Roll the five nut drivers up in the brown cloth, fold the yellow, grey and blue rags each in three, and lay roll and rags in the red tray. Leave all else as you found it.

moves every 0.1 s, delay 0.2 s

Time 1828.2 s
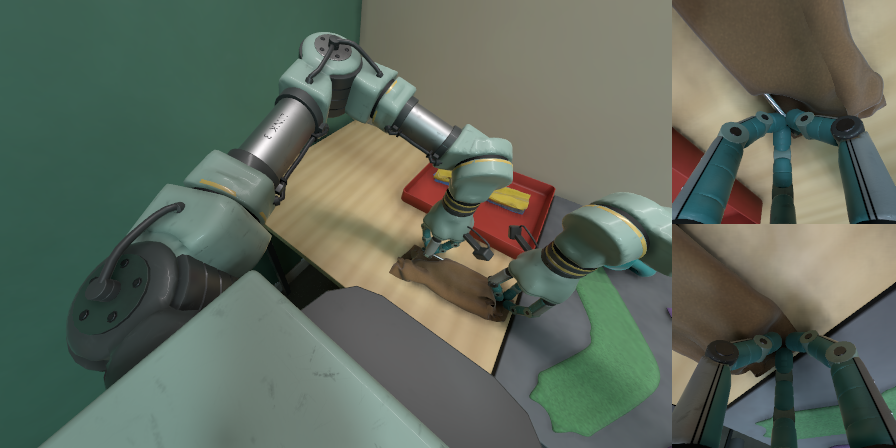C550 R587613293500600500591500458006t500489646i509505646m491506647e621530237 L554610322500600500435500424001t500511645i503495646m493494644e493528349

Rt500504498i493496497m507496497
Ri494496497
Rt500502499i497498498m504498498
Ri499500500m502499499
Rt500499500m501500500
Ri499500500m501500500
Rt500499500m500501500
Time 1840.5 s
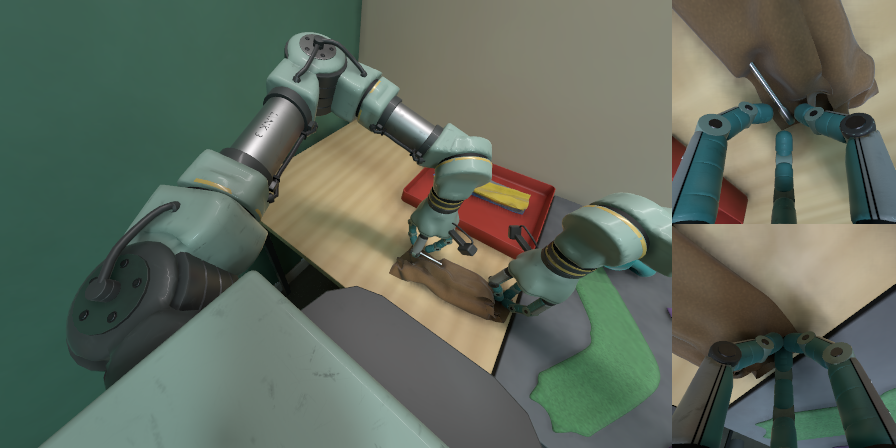C550 R587614294500600500591501458001t500490646i507504646m493504646e621530237 L548611325500600500438500422024t500520647i518489647m483490647e487528351

L500503499
hold
hold
hold
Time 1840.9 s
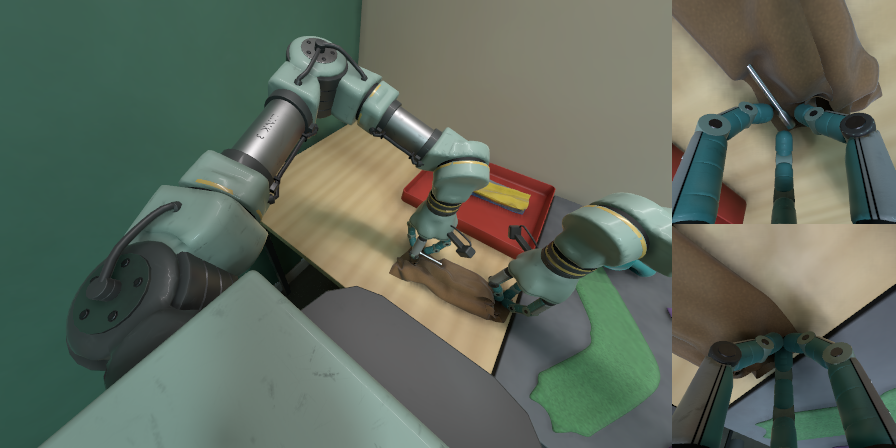C550 R587614294500600500591501458001t500490646i507504646m493504646e621530237 L548613324500600500438500422024t500520647i518489647m483490647e488529351

Lt500496500i496503500m504502500
L499499499t500495500i495503500
Lt500495500m504502500
Lt500495500i495503500m505503500
Lt500497500i495503500
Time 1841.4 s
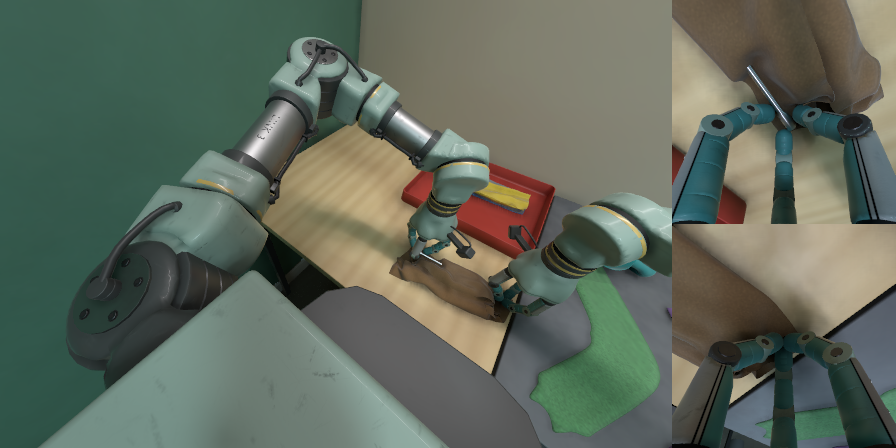C550 R587614294500600500591501458001t500490646i507504646m493504646e621530237 L548613324500600500438500422019t500517647i515491647m485491647e488530351

Lt500495497i492505496m507504496
Lt500483491i478513486m521512487
Lt500473484i468519474m531518475
Lt500473483i470519474m527517477
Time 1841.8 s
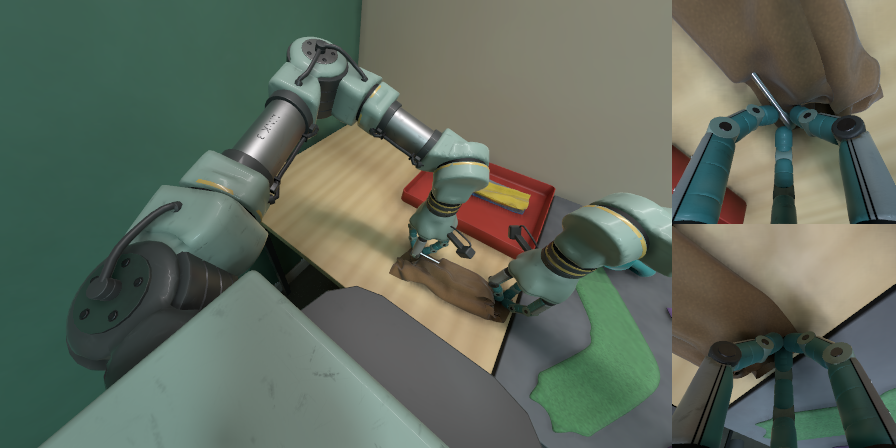C550 R587614294500600500591501458001t500490646i507504646m493504646e621530237 L548613324500600500438500422013t500515647i512493648m488492647e488530351

L499499499t500475485i474518478m521515482
Lt500475485i475518478m521516481
Li474518477
L499499499
hold
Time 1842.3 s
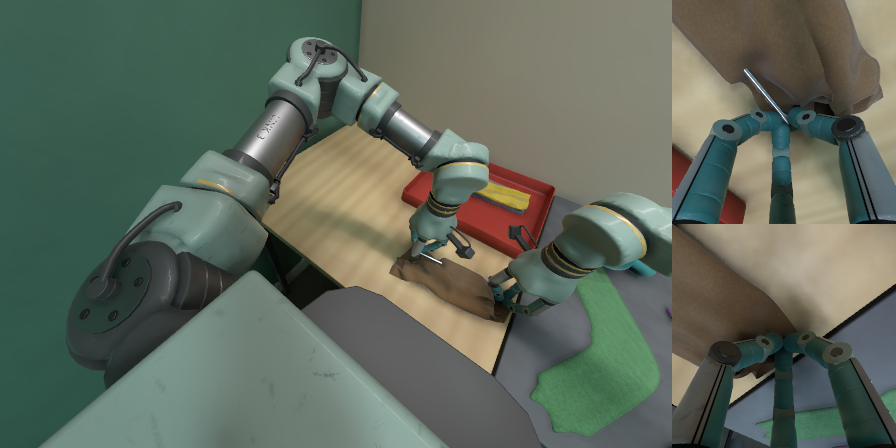C550 R587614294500600500591501458001t500490646i507504646m493504646e621530237 L548613324500600500438500422004t500513646i506493645m496494643e488530352

hold
hold
L499499499
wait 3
R499501499
R499502499
R499503499
hold
R500504499
R500505498499500499500
hold
hold
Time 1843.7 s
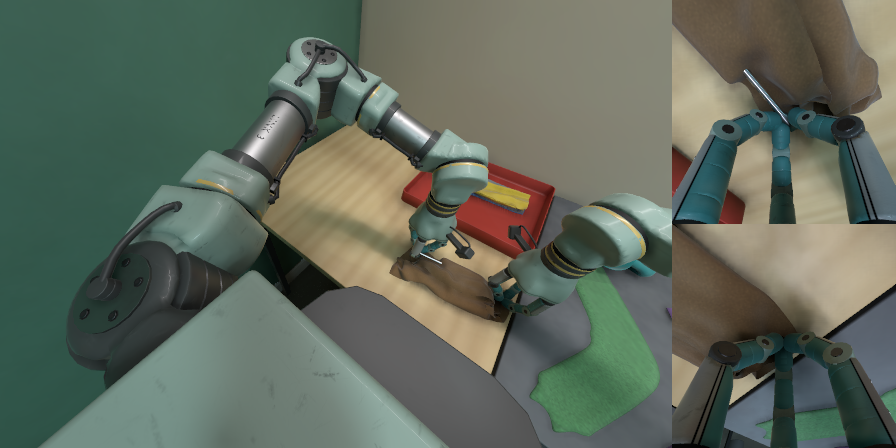C550 R587614294500600501591501458000t500491646i507504646m494504646e621530237 L548613324500600500438500422004t500513646i506493645m496494643e488530352

L499499500
R500505498 L498499501
L496499502
L496499503
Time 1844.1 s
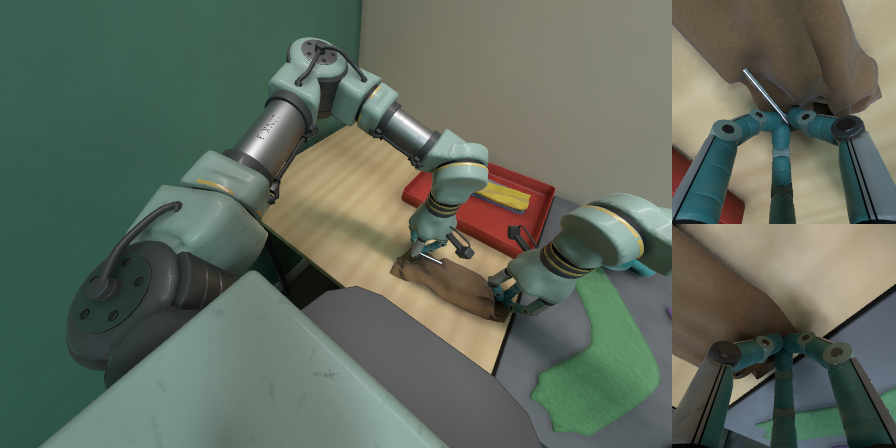C550 R587614294500600500591500458000t500491646i507504646m494503646e621530237 L548613324500600500438500422004t500513646i506493645m496494643e488530352

L496499503
L496498502
L496498502
L496499502
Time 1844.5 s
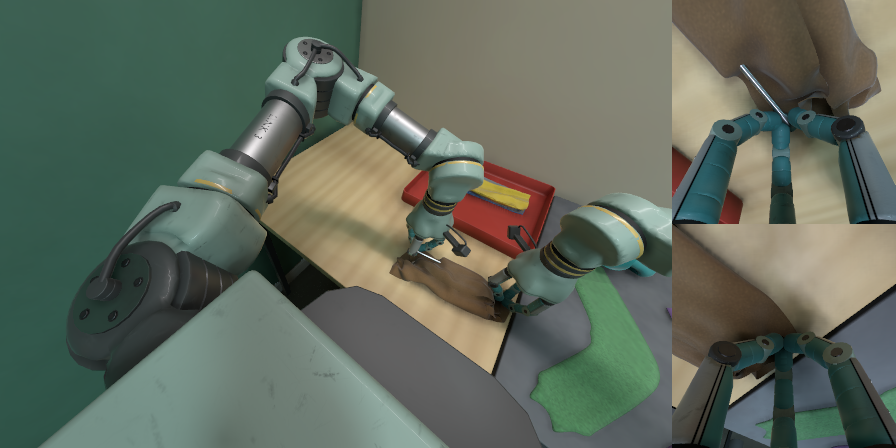C550 R587614294500600500591500458000t500491646i507504646m494503646e621530237 L546613326500600500438500422004t500513646i506493645m496494643e486530352

L497499502
L497499502
hold
hold
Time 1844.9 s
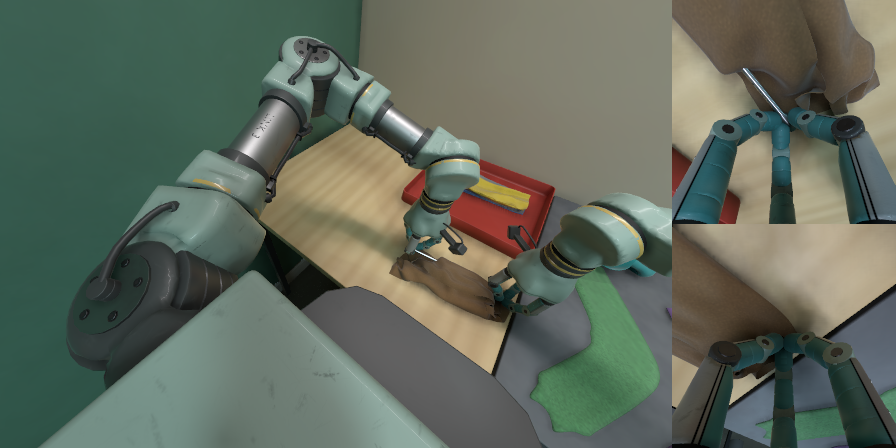C550 R587614294500600500591500458000t500491646i507504646m494503646e621530237 L545613326500600500438500422004t500513646i506493645m496494643e485530353

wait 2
L498499501
L497499502
L496499503
L496499503
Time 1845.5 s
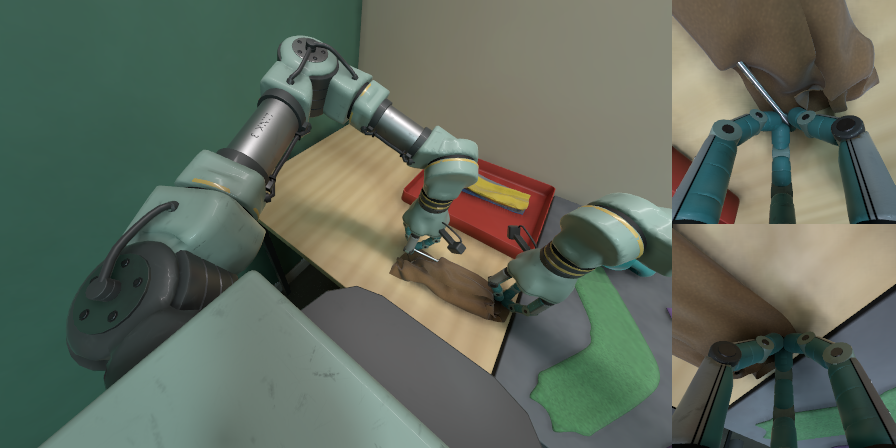C550 R587614294500600500591500458000t500491646i507504646m494503646e621530237 L545613327500600500438500422004t500513646i506493645m496494643e484529353

L495499503t500473483i472520474m524518478
L495500503t500472482i471520473m524518477
L495500503
L495500503
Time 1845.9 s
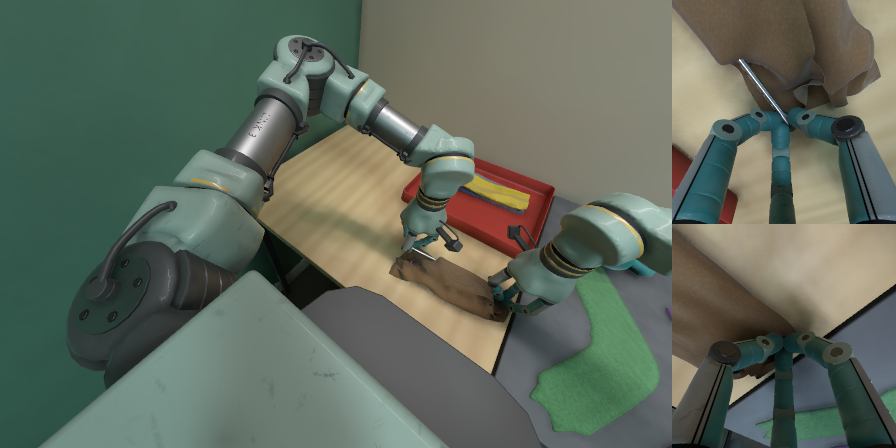C550 R587614294500600500591500458000t500491646i507504646m494503646e621530238 L544613328500600500438500422004t500513646i507493645m497494643e483529353

hold
L497499501
hold
hold
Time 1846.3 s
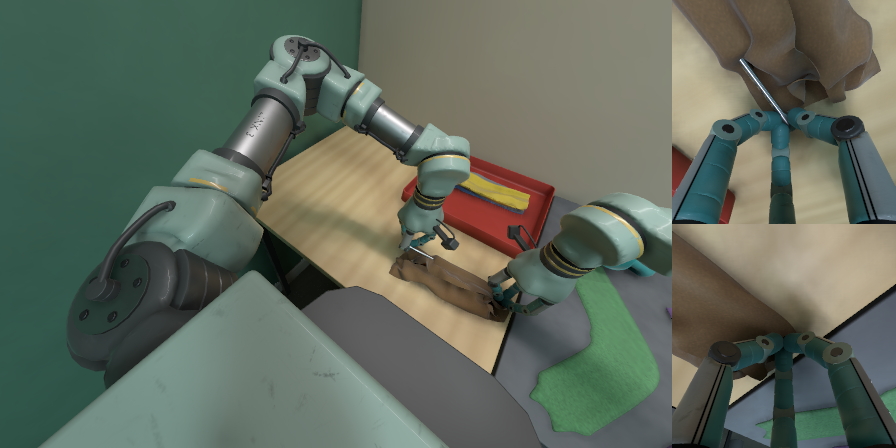C550 R587614294500600501591500458001t500490646i507504646m494503646e621530238 L542613329500600499438500422004t500512646i507493645m497494643e481529354

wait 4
L497500501
L496500502
L495500503
L494500504
L494500504
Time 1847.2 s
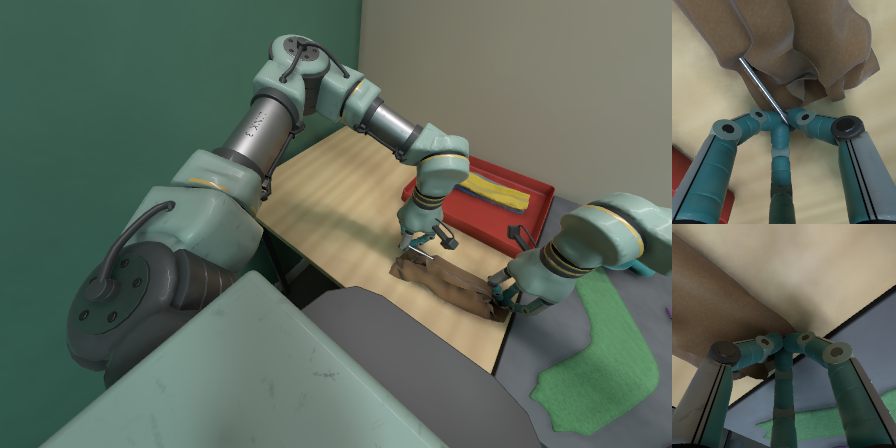C550 R587614294500600501591500458001t500490646i507504646m493503646e621530238 L542613329500600499438500422004t500512646i507493645m497494643e481529354

L494500504
hold
hold
L497499501
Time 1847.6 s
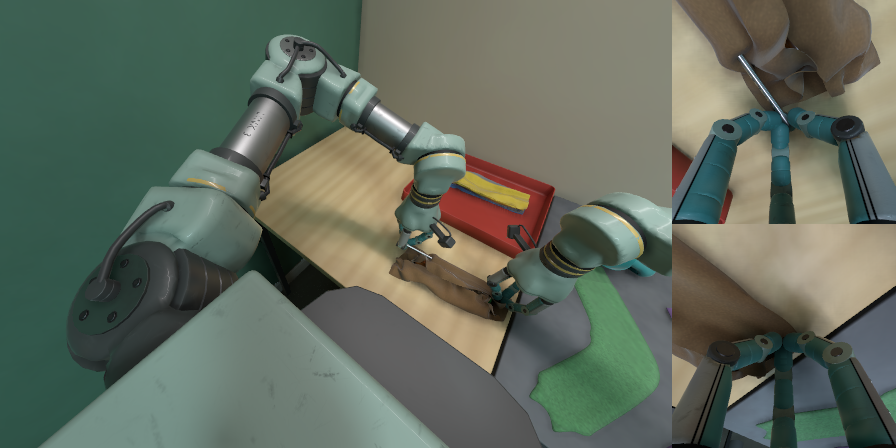C550 R586614294500600501591500458002t500489647i507504646m493503646e621530238 L541613330500600499438500422004t500512646i507493645m497494643e479529354

hold
hold
hold
hold
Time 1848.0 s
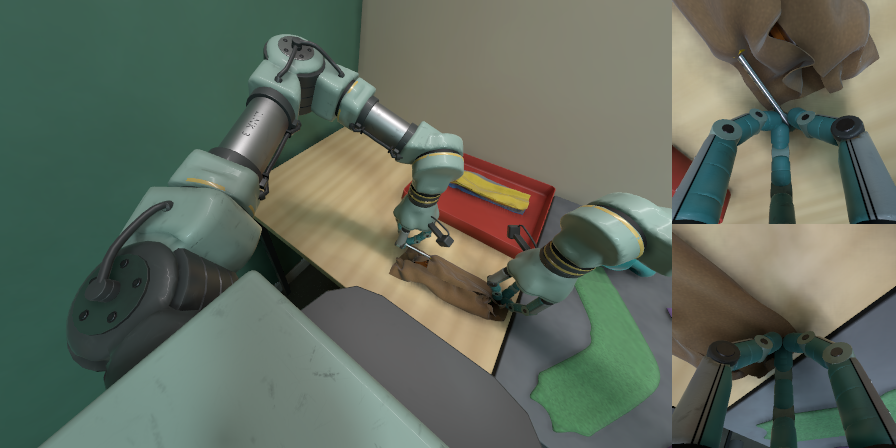C550 R587614294500600501591500458002t500489646i507504646m493503646e621530237 L540613331500600499438500422004t500512646i507493645m497494643e479529354

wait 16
L498500501
L496500502
L495500503
L495499503
L495499503
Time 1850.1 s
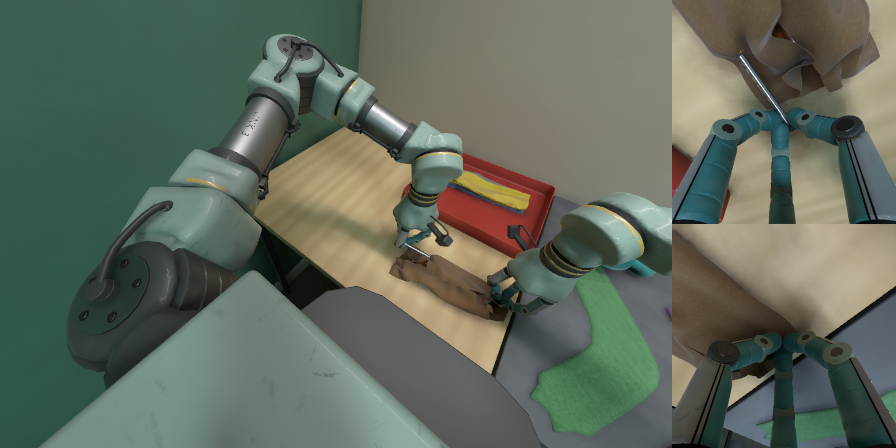C550 R587614294500600501591500458002t500489647i507504646m493503646e621530237 L540613331500600499438500422004t500512646i507493645m497494643e479529354

L494500503
L494500503
L495500503
hold
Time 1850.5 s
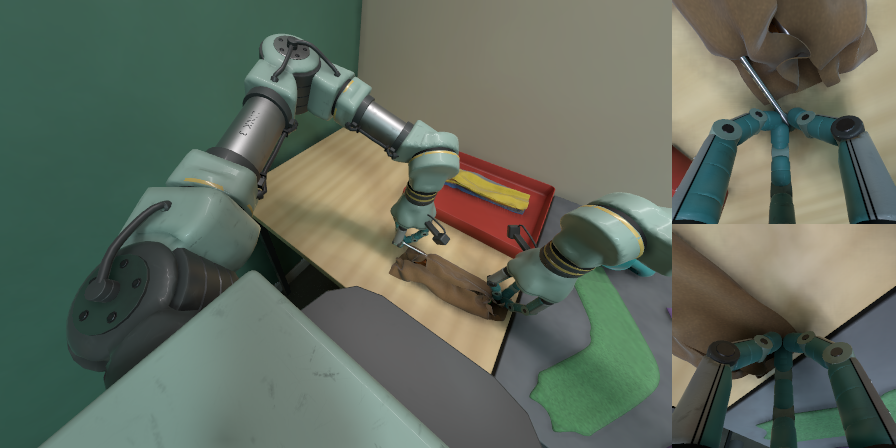C550 R586614294500600501591500458002t500489647i507504646m493503646e621530237 L539613332500600499438500422004t500512646i507493645m497494643e477529355

L496500502
hold
hold
R501506497
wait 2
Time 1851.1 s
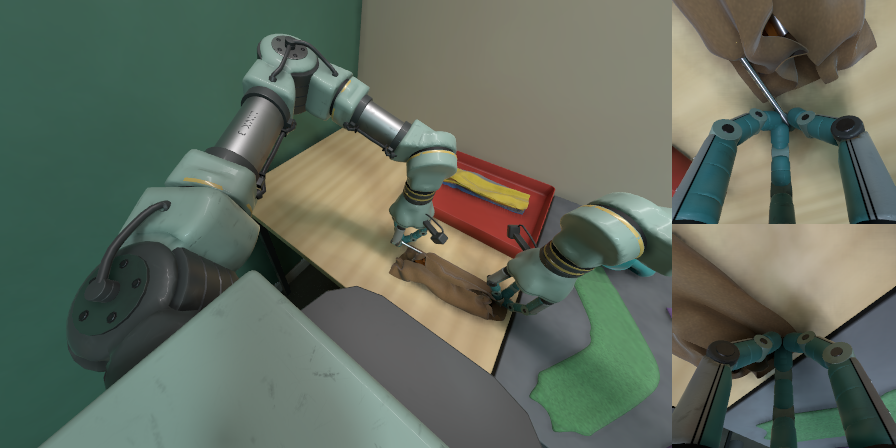C550 R586614294500600501591501458002t500488647i507504646m493503646e621530238 L538613332500600499437500422004t500512646i507493645m497494643e476529355

hold
hold
hold
hold
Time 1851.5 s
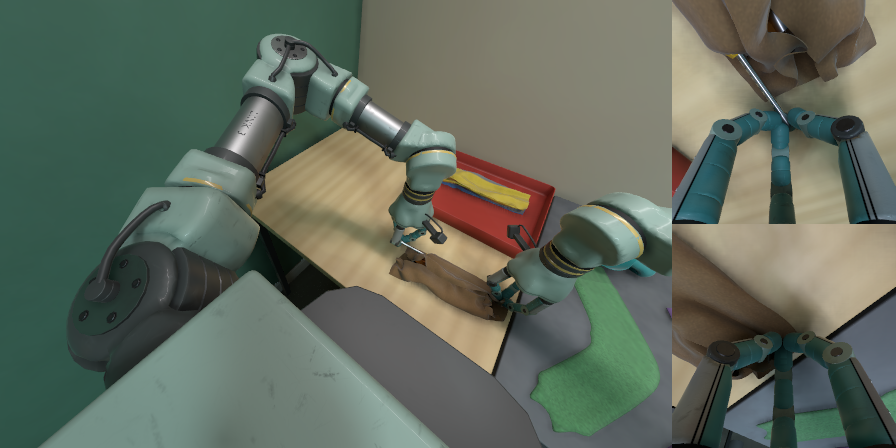C550 R586614294500600501591500458002t500489647i507504646m493503646e621530238 L538613332500600499438500422004t500512646i507493645m497494643e476529355

hold
hold
hold
hold
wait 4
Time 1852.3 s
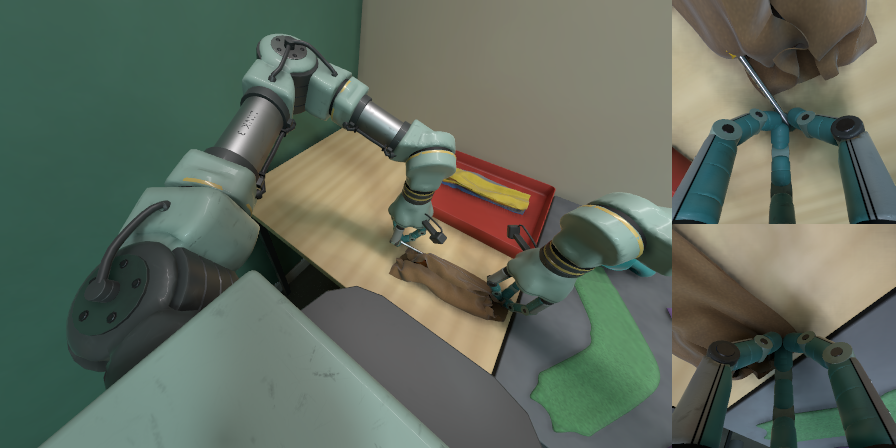C550 R587614294500600501591500458002t500489647i507504646m493503646e621530237 L538613333500600500438500422004t500512646i507493645m497494643e476529355

hold
hold
hold
hold
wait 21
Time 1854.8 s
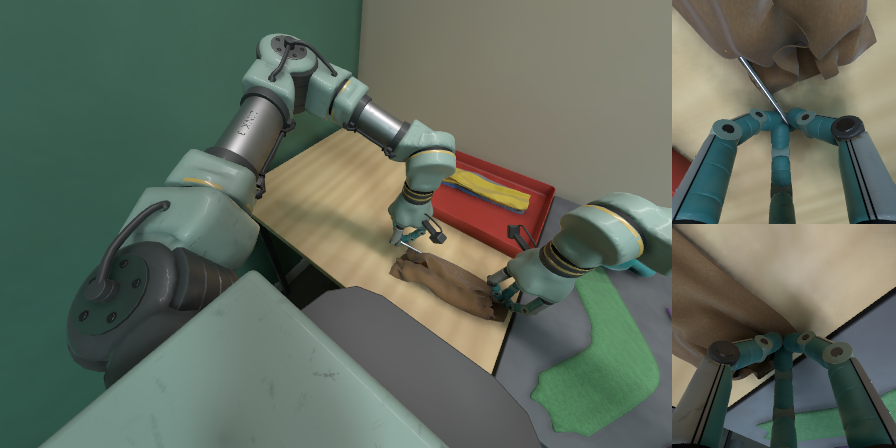C550 R587614294500600501591500458002t500489646i507504646m493503646e621530237 L538613333500600500438500422004t500512646i507493645m497494643e476529355

hold
hold
hold
hold
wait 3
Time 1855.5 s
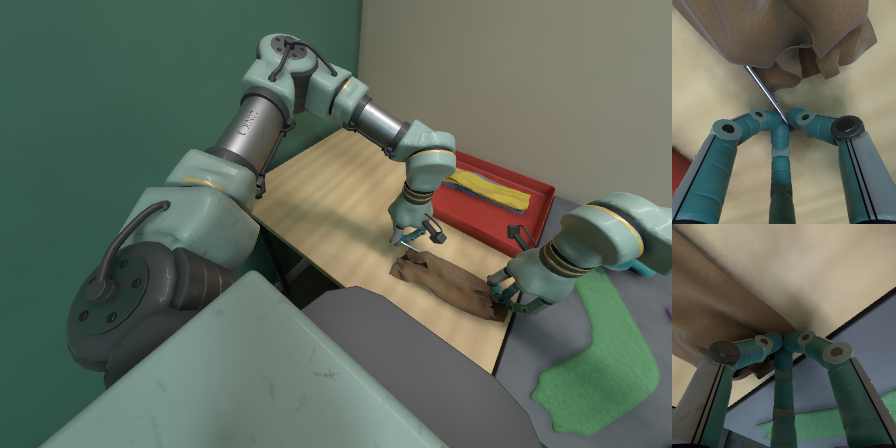C550 R587614294500600501591500458002t500489646i507504646m493503646e621530237 L538613333500600500438500422004t500512646i507493645m497494643e476529355

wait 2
L499499500
L498499501
L497499502
L497499502
L497499502
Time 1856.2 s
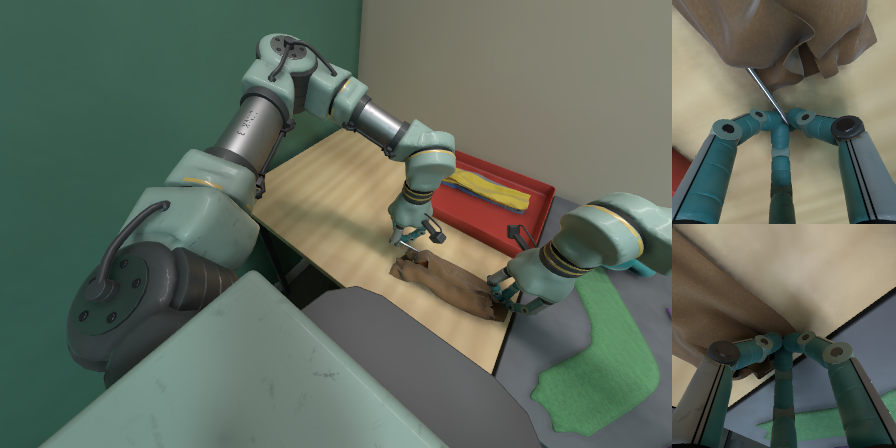C550 R587614294500600501591500458002t500489646i507504646m493503646e621530237 L538613333500600500438500422004t500512646i507493645m497494643e476529355

L497499502
hold
hold
hold
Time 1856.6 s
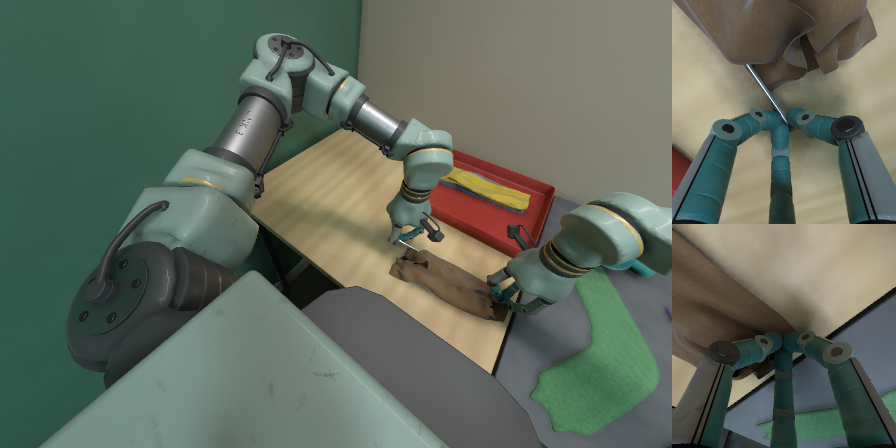C550 R586614294500600501591500458002t500489647i508503646m493503646e621530238 L537613334500600499438500422004t500512646i507493645m497494643e475529355

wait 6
L496500501
L495500502
L494500503
L495500504
L495500503
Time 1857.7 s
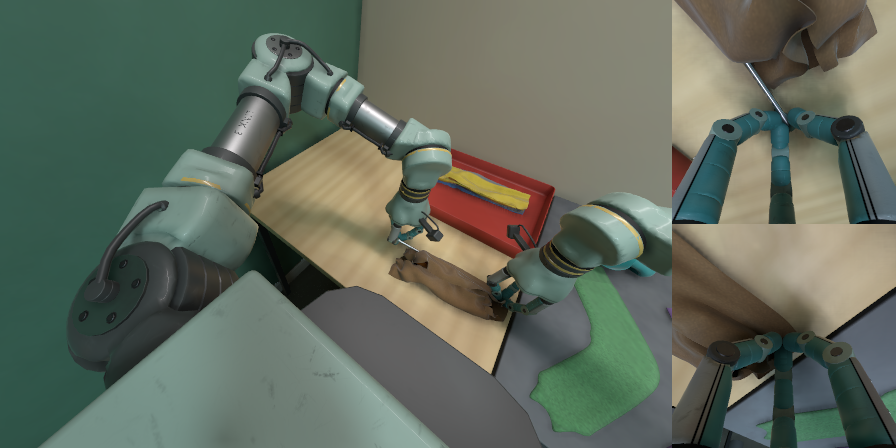C550 R586614294500600501591500458002t500489647i508503646m493503646e621530238 L536613334500600499438500422004t500512646i507493645m497494643e474529355

L495500503
L494500503
L495500503
hold
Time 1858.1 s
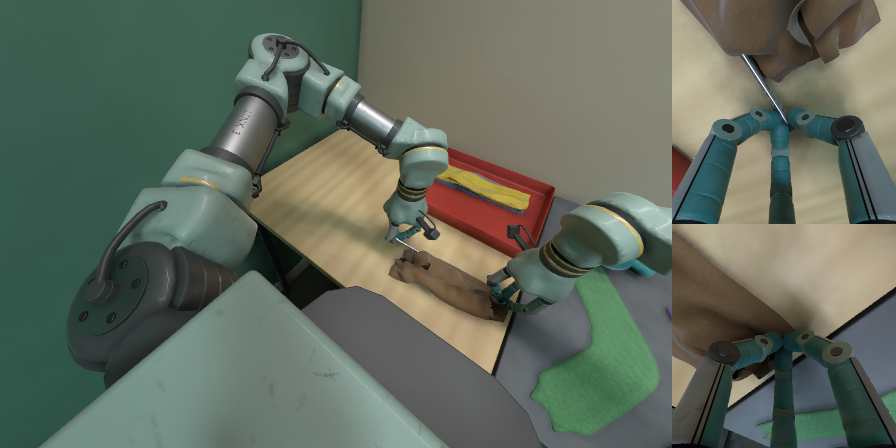C550 R586614294500600501591500458001t500489646i508503646m493503646e621530238 L535613335500600499438500422004t500512646i507493645m498494643e473529356

L497500502
hold
hold
L498499500
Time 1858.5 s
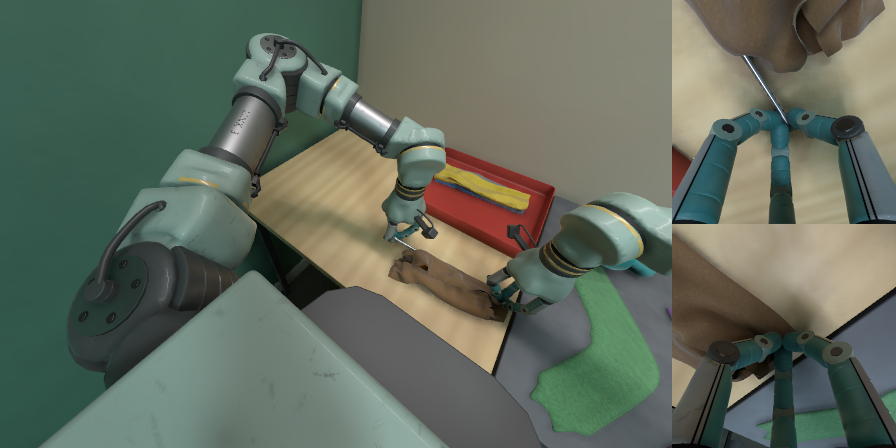C550 R586614294500600501591500458002t500489647i508503646m493503646e621530238 L535613336500600499438500422004t500512646i507493645m498494643e472529356

hold
hold
L498500500
hold
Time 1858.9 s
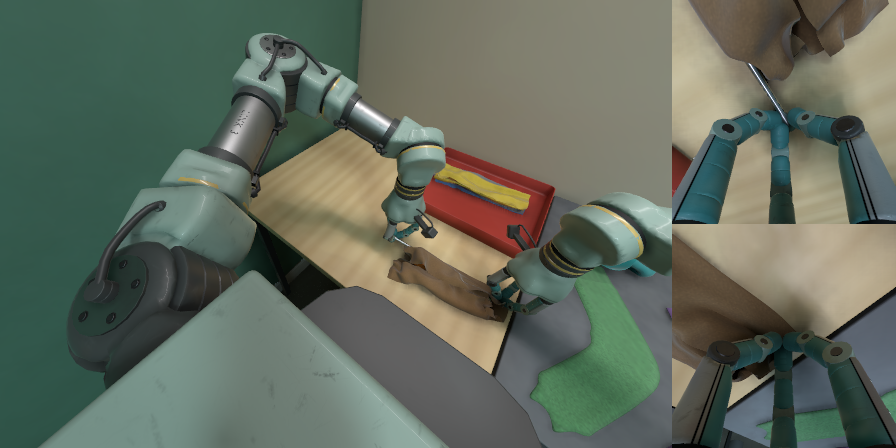C550 R586614294500600501591500458002t500489647i508503646m493503646e621530238 L535613336500600499438500422004t500512646i507493645m498494643e472529356

hold
L497500501
L495500502
L494500503
L493500504
L493500505
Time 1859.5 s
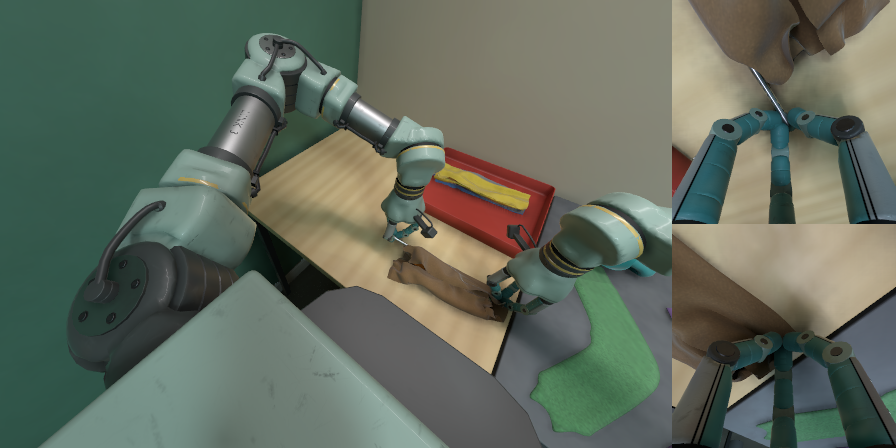C550 R586614294500600501591500458002t500489647i508503646m493503646e621530238 L534613336500600499438500422004t500512646i507493645m498494643e471529356

L492500505
L492500505
L493500504
L494500503
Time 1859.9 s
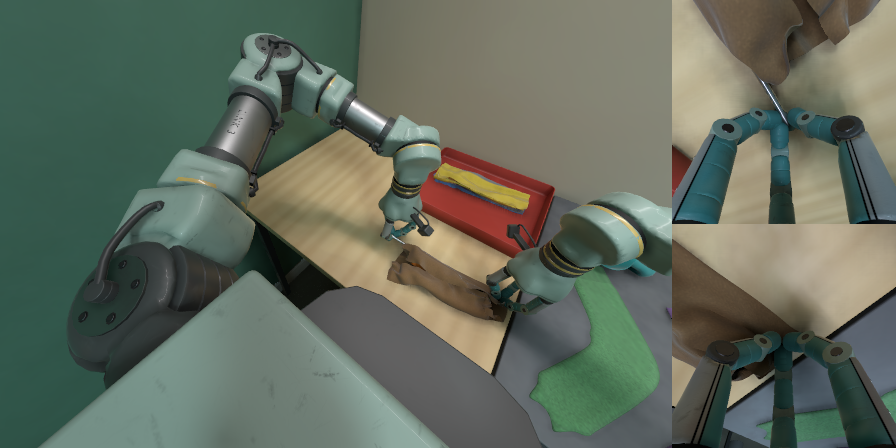C550 R586613295500600501591501458003t500487647i508503646m493503646e621530238 L533613337501600499437500422004t500512646i508493645m498494643e469529356

hold
hold
L499500500
hold
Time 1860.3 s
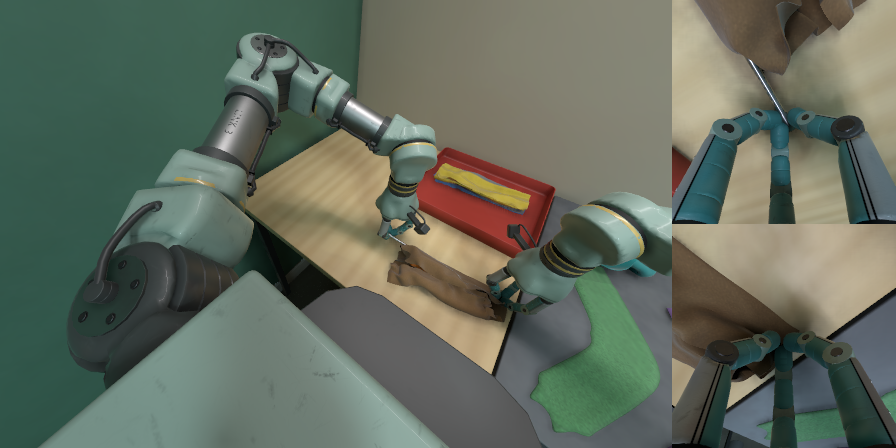C550 R586613294500600501591501458003t500487647i508504646m493504646e621530237 L531613338500600499438500422004t500512646i507493645m498494643e468529356

hold
hold
hold
hold
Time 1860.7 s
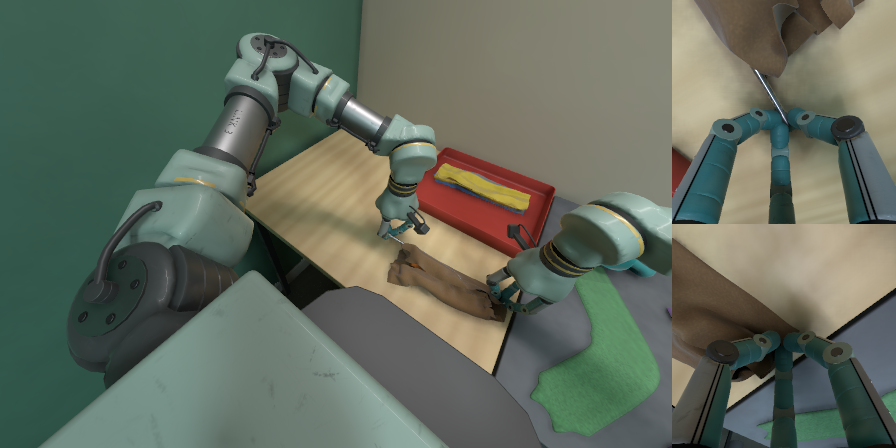C550 R586613294500600501591501458003t500487647i508504646m493504646e621530237 L531613338500600499438500422004t500512646i507493645m498494643e468529356

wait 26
L498499500
L497499502
L495499503
L495500503
L494500503
L494500504
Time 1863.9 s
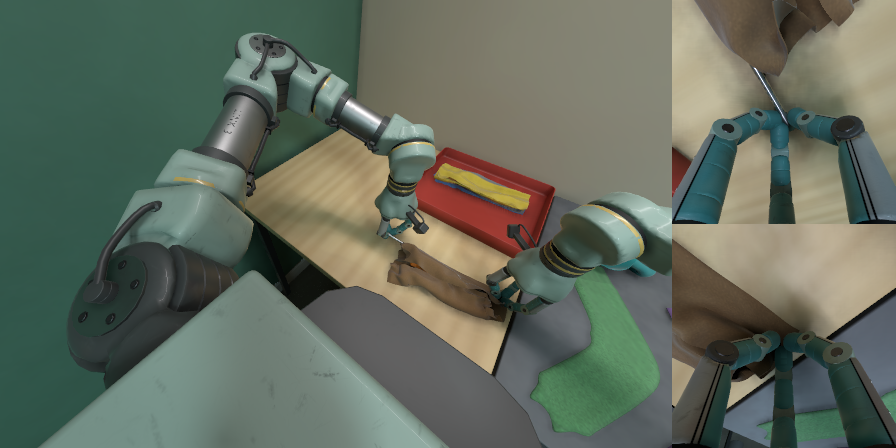C550 R586613294500600501591501458003t500487647i508504646m493504646e621530237 L531613339500600499438500422004t500512646i508493645m498494643e468529356

L493500505
L493500505
L492500505
L493500505
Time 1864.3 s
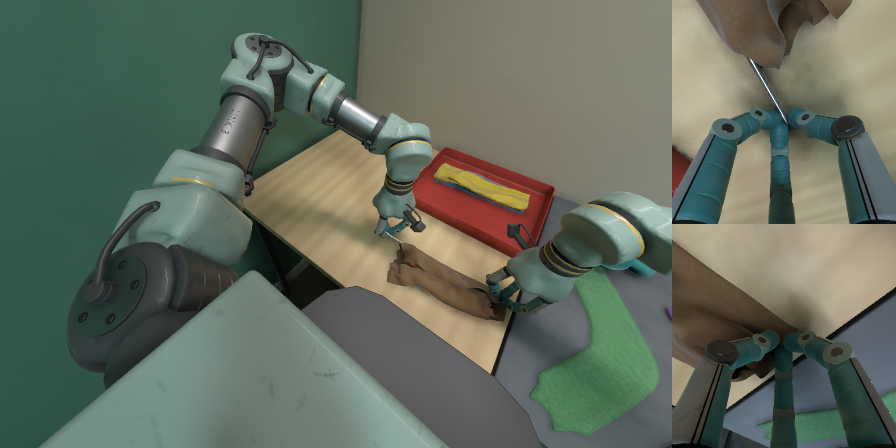C550 R586613295500600501591501458004t500486648i508504646m493504646e621530238 L530613340501600499437500422004t500512646i508494645m498494643e466529357

R502507495498501499500
L495501503501499501500
hold
L495500502
